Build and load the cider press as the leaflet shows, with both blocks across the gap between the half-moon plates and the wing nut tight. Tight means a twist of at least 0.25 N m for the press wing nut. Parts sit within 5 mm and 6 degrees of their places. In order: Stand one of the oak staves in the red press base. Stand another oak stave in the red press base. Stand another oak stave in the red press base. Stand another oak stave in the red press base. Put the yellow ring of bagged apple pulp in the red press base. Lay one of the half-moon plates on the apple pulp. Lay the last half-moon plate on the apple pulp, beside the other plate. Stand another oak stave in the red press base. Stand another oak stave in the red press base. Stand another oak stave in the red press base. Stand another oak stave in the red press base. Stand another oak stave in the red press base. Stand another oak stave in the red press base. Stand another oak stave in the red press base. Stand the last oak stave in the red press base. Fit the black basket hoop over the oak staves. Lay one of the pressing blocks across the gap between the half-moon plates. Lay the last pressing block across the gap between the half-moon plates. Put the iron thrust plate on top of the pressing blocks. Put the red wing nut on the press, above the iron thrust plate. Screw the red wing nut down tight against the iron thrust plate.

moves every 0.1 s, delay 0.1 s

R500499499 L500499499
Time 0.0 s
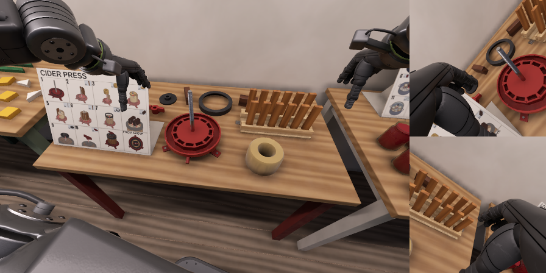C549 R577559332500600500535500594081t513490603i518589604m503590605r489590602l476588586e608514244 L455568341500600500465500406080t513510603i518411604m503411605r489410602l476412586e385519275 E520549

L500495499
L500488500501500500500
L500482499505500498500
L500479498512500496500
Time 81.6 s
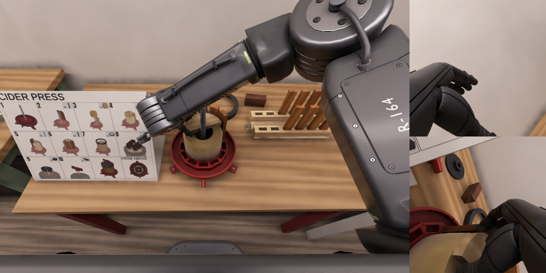C554 R485607335542591507483500599029t513510605i513566605m505537561r492534554l482533549e537527307 L397542330527579555466562429080t513510603i518411604m503410605r489410602l476412586e371546220 E500554

R501499501500503500500t500501500i500498500m500500501r500500501l500500501
R501499502500502500500t500504500i500495500m500500499r500501499l500500499
R500500502m500500497r500500498
R500500502t500506499i500493499r500500497l501500498
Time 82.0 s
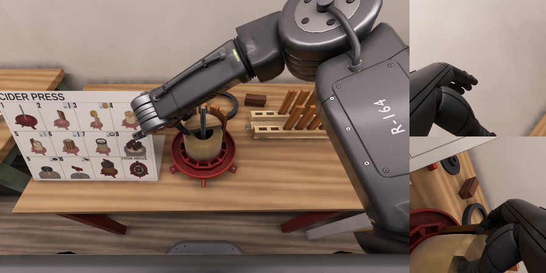C554 R484607336542591506486500599026t512512605i513563605m505537560r492534553l482533548e535527306 L397542330527579555466562429080t513510603i518411604m503410605r489410602l476412586e370546220 E500554

Rt501507499i501493499m500500497l501500498
R501499500t500505500i500496500r500501498
Rt500502500i500498500l500501499
Rr500501500
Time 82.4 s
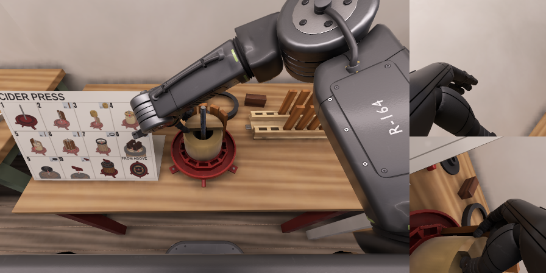C554 R484607336542591506486500599018t513517604i513558605m505537558r492534551l483533547e535527306 L397542330527579555466562429080t513510603i518411604m503410605r489410602l476412586e370546220 E500554

Ri500498500m500500501r500500501l500500501
Ri500499500m500500502
Rr500500502
Rm500500502l500500501
Rm500500501r500500501
Ri500499500m500500499r500500499
R501499499t500499500i500501500m500500499l500500499
Rt500498500i500502500
Rt500497500i500503500
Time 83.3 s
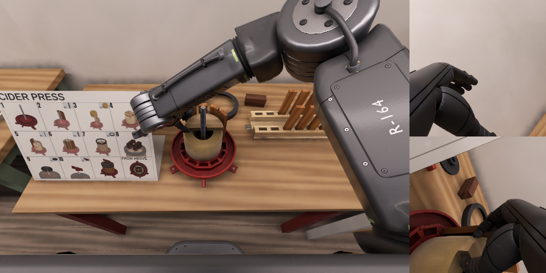C554 R484607336542591506486500599019t513516604i513559605m505536559r492534552l482533547e535527306 L397542330527579555466562429080t513510603i518411604m503410605r489410602l476412586e370546220 E500554

Rt500497500i500503500
Rt500494500i500508500m500500501r500500501l500500501
Rt500496500m500500502r500500502
Rm500500503l501499502
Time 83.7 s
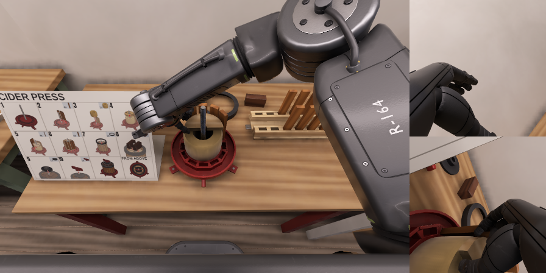C554 R484607336542591506486500599028t512511604i513566605m505536560r492534553l482533548e535527306 L397542330527579555466562429080t513510603i518411604m503410605r489410602l476412586e370546220 E500554

Rr500500502l500500501
Rl500500502
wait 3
R501497499
R501489499e499492497
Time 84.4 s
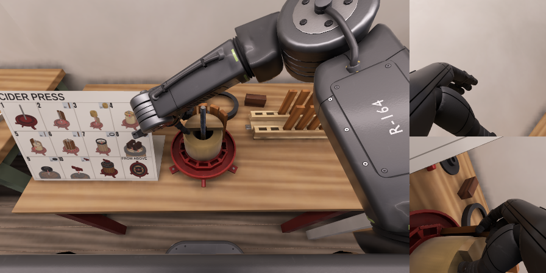C554 R484607336542591506486500599030t512510604i513568605m505536562r492534555l482533550e535527306 L397542330527579555466562429080t513510603i518411604m503410605r489410602l476412586e370546220 E500554

R501478499t500497500i499503500e503484495
R502464498501496502500t500493500i499508500e513478494
R505453497501491504500i500507500e527471493
R512442494500481507500e547462488
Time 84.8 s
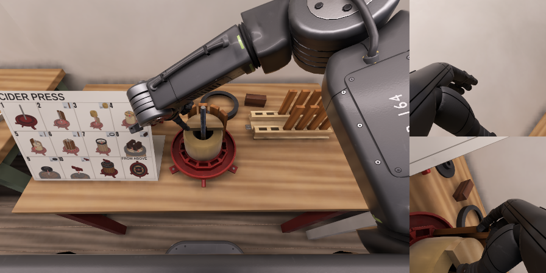C554 R485597336540591508482499598038t512505604i512574605m505536562r492534555l482533550e539521305 L397542330527579555466562429080t513510603i518411604m503410605r489410602l476412586e370546220 E500554

R520434492500473510500e567461484
R530432490499468512500e587467478
R539434489498466513500e600480473
R550441491497465512500e606498467
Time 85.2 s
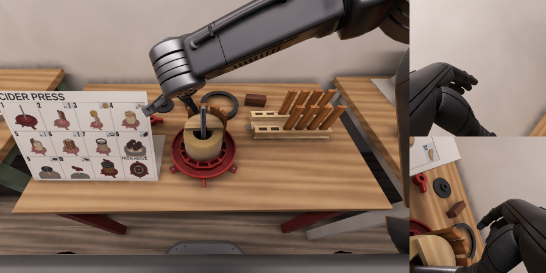C554 R492576334524595518452496588040t512503604i513575605m505536562r492534555l482533550e565509298 L397542330527579555466562429080t513510603i518411604m503410605r489410602l476412586e370546220 E500554

R558449495496464512500e607515461
R566460502494464511500e600532459
R570470511493464511500e586544461
R571480523492465511500e564550471
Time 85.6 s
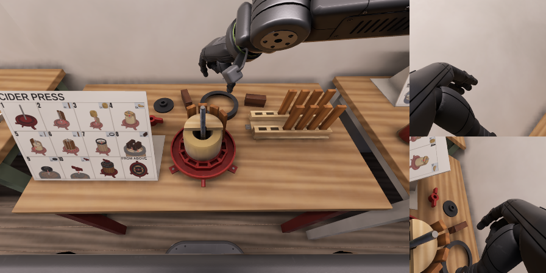C554 R513561334503599517419493558040t512503604i513575605m505536562r492534555l482533550e597516286 L397542330527579556466562429080t513510603i518411604m503410605r489410602l476412586e370546221 E500554

R569489532492465511500
R562497538492468510500
R552502540493472508500
R538505534495480506500
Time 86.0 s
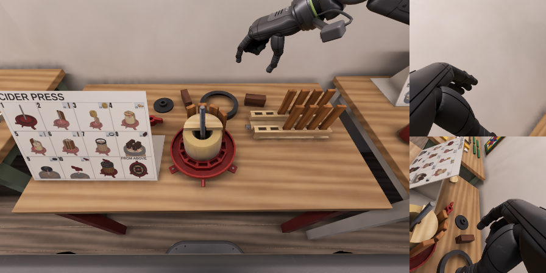C554 R531559345490599507406488531040t512503604i513575605m505536562r492534555l482533550e607531283 L397542330527579555466562429080t513510603i518411604m503410605r489410602l476412586e370546221 E500554

R525505526497488503500
R514503514
hold
R503500501500500500500
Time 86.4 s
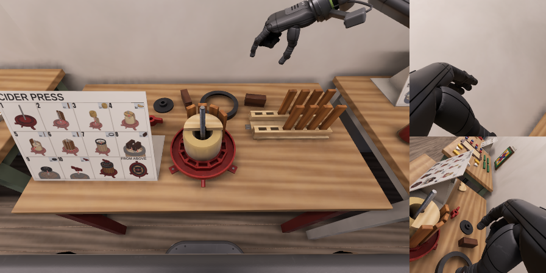C554 R537560351486599503403486521040t512503604i513575605m505536562r492534555l482533550e605535286 L397542330527579555466562429080t513510603i518411604m503410605r489410602l476412586e370546220 E500554

hold
hold
hold
B501501503
B504503512
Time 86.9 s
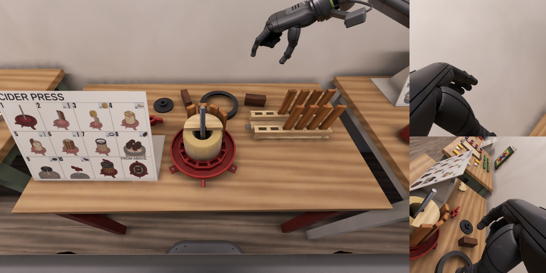C554 R537560351486599503403486521040t512503604i513575605m505536562r492534555l482533550e605535287 L397542330527579555466562429080t513510603i518411604m503410605r489410602l476412586e370546220 E500554

B508506523
B512510535
B516514545
B519517555
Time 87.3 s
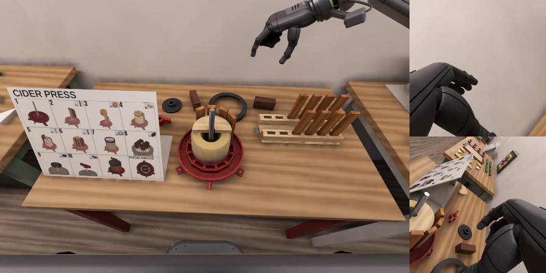C554 R537560352486599503403485521040t512503604i513575605m505536562r492534555l482533550e602535290 L397542331527579555466562429080t513510603i518411604m503410605r489410602l476412586e368546220 E500554

B521519563
B523521570
B524522575
B525523579
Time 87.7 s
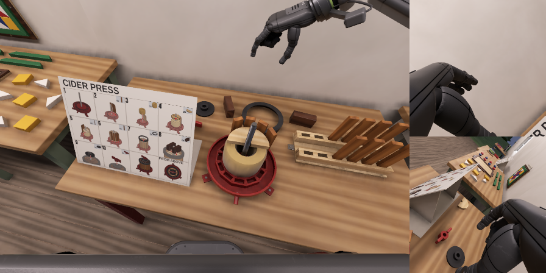C554 R537560351486599503403485521040t512503604i513575605m505536562r492534555l482533550e602535291 L397542330527579555466562429080t513510603i518411604m503410605r489410602l476412586e368546218 E500554

B526524580
B526524579
B525523577
R500499498 B524522573
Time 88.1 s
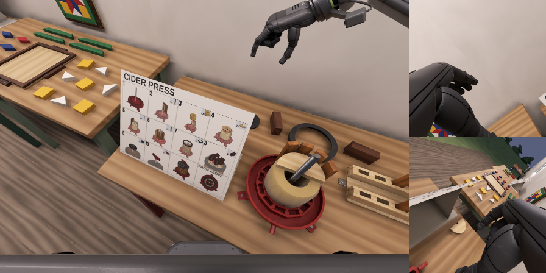C554 R537561351486599503403486521040t512503604i513575605m505536562r492534555l482533550e605535286 L397542330527579555466562429080t513510603i518411604m503410605r489410602l476412586e370546220 E500554

B522520567
B520517559
B517514550
B514512540
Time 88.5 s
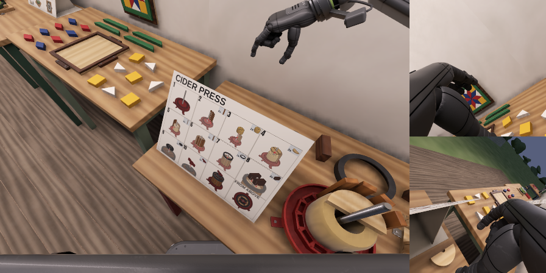C554 R537560351486599503403486521040t512503604i513575605m505536562r492534555l482533550e604535289 L397542330527579555466562429080t513510603i518411604m503410605r489410602l476412586e370546218 E500554

B510509530
B506505518
hold
hold
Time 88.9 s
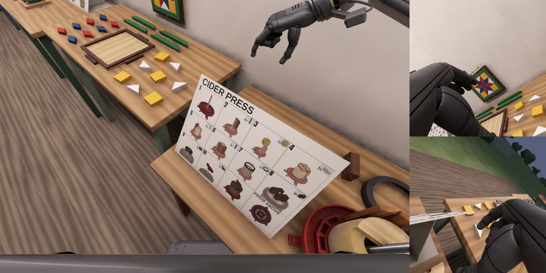C554 R537560351486599503403486521040t512503604i513575605m505536562r492534555l482533550e606535286 L397542330527579555466562429080t513510603i518411604m503410605r489410602l476412586e371546220 E500554

hold
hold
hold
hold
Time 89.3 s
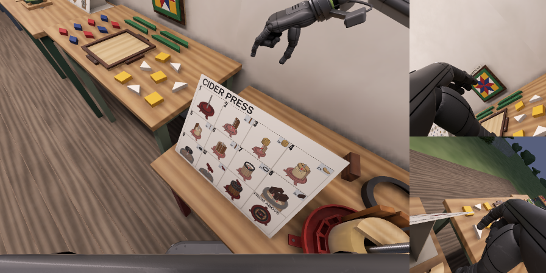C554 R537560352486599503403486521040t512503604i513575605m505536562r492534555l482533550e605535287 L397542330527579555466562429080t513510603i518411604m503410605r489410602l476412586e370546220 E500554

hold
hold
hold
hold
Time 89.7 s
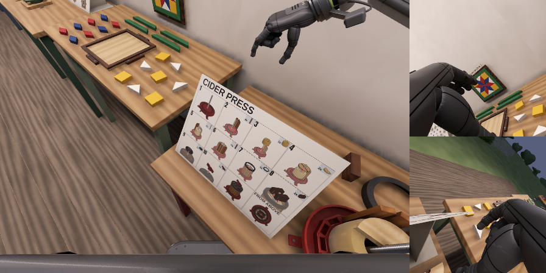C554 R537560351486599503403486521040t512503604i513575605m505536562r492534555l482533550e605535286 L397542330527579555466562429080t513510603i518411604m503410605r489410602l476412586e370546220 E500554

R499510501501500500500
R498522503502500499500
R496541505505499497500
R494557508509498495500e500518504
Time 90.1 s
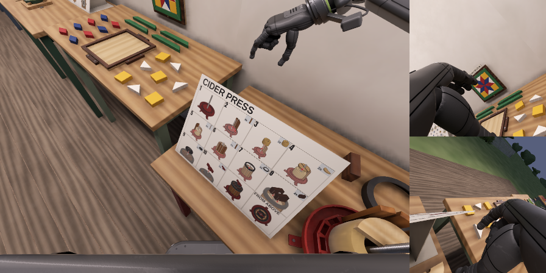C554 R537565352487599505403486521040t512503604i513575605m505536562r492534555l482533550e605537287 L397542330527579555466562429080t513510603i518411604m503410605r489410602l476412586e370546220 E500554

R492571510512498493500e499521505
R491578511514497492500e497525507
R490583511515497492500e495526508
R490585511516497493500e492529511
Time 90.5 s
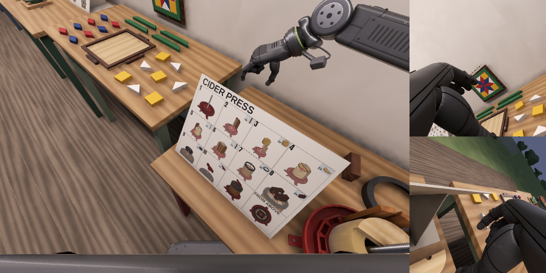C554 R534587356494598517402491517040t512503604i513575605m505536562r492534555l482533550e604545289 L397542330527579555466562429080t513510603i518411604m503410605r489410602l476412586e370546220 E500554

R490585511517497493500e489531511
R490584511516497493500e485532513
R491579510515497494500e483531513
R493572509513498495500e482530512
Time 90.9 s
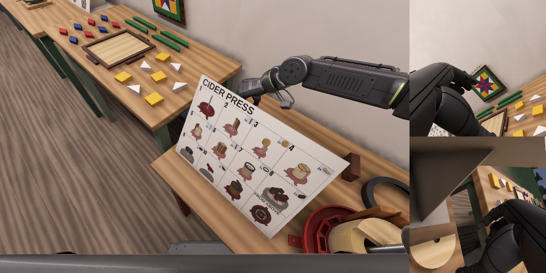C554 R531616361501594533401497512040t512503604i513575605m505536562r492534555l482533550e600555293 L397542330527579555466562429080t513510603i518411604m503410605r489410602l476412586e370546220 E500554

R495556505e485524509
R498540502505499498500
R500522500
hold
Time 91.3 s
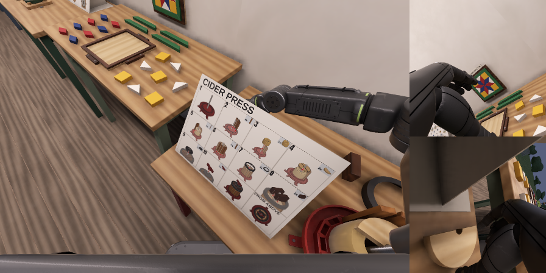C554 R529634363504591542401500510040t512503604i513575605m505536562r492534555l482533550e596562296 L397542330527579555466562429080t513510603i518411604m503410605r489410602l476412586e370546220 E500554

hold
hold
R500500499
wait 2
R500510499
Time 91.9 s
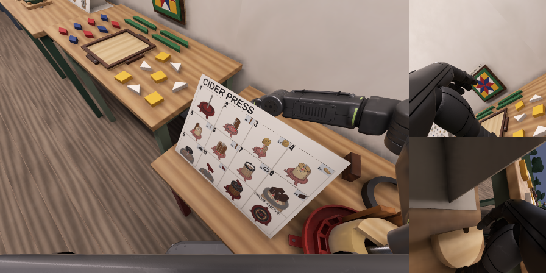C554 R529635364504591542401500510040t512503604i513575605m505536562r492534555l482533550e596562296 L397542330527579555466562429080t513510603i518411604m503410605r489410602l476412586e370546220 E500554

R500519500500501500500t500505500i500497500
R500524500t500507500i500495500
R501521500i500495500
R501514499t500505500i500495500
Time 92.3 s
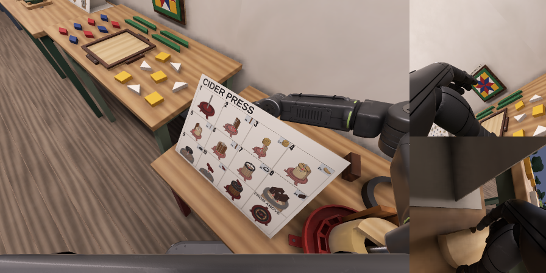C554 R529641364505591542401500511033t512508604i513572605m505536562r492534555l482533550e594566296 L397542330527579555466562429080t513510603i518411604m503410605r489410602l476412586e370546220 E500554

Rt500504500i500495500
Rt501500500i500499500
Rt501507500i501492500m500500499l500500499
Rt501514499i501485499m500500497r500500497l501500498
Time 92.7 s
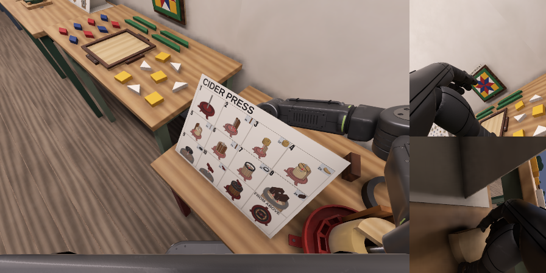C554 R529643364505591542401500511029t513511604i513568605m505536561r492534554l482533549e594567296 L397542330527579555466562429080t513510603i518411604m503410605r489410602l476412586e370546220 E500554

Rt501518497i501481497
Rm500500497l501500498
R501500499t501519497i502481497m500500497r500500498l500500498
Rr500500498l500500498
Rm500500497r499500498l500500498
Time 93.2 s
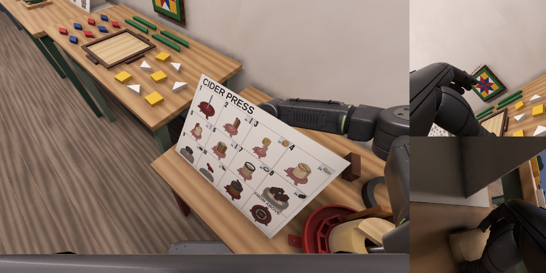C554 R529643364505591542401500511029t512511604i512568605m505536556r492534550l482533546e594567296 L397542330527579555466562429080t513510603i518411604m503410605r489410602l476412586e370546220 E500554

hold
Rm500500498r500500498l500501498
R500495499
R500486499m500501498r500501498l500501498
R500472499
R501457498e510474498
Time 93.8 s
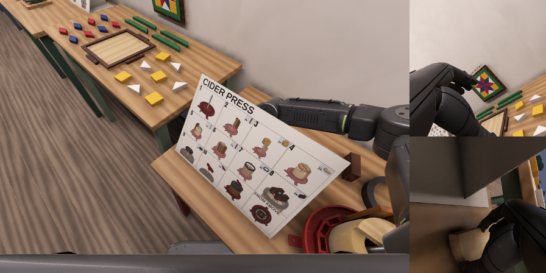C554 R529641364505591542401500511029t512511604i513568605m505537553r492535548l482534544e595565296 L397542330527579555466562429080t513510603i518411604m503410605r489410602l476412586e370546220 E500554

R501442498e512466497
R501429498r500501499l500501499e513462495
R500419499e513461493
R501414499e511462492
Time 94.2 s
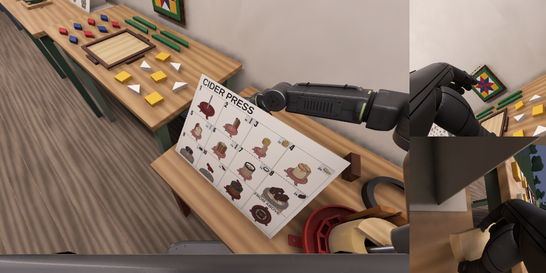C554 R529622364505590542401500511029t512511604i513568605m505537553r492535547l482535543e599554294 L397542330527579555466562429080t513510603i518411604m503410605r489410602l476412586e370546220 E500554

R501416498e508463492
R501422498e505467493
R500435498
R500451499
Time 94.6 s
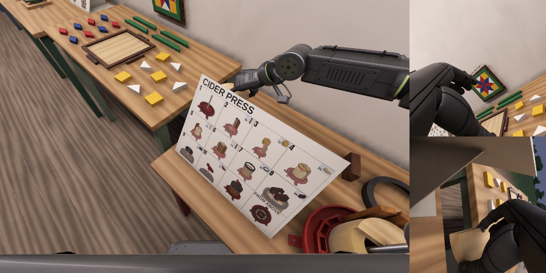C554 R529596364505590542401500511029t512511604i513568605m505537553r492536547l482535542e601542292 L397541330527579556466562429080t513510603i518411604m503410605r489410602l476412586e370546220 E500554

R500468499
hold
hold
hold
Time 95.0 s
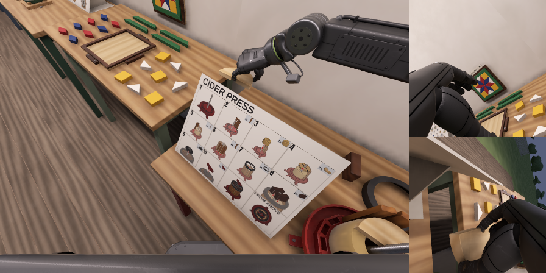C554 R529585364505591542401500511029t512511604i513568605m505537553r492536547l482535542e601539291 L397542330527579555466562429080t513510603i518411604m503410605r489410602l476412586e370546220 E500554

hold
R501499499
B497498494
B491495484
B485491472
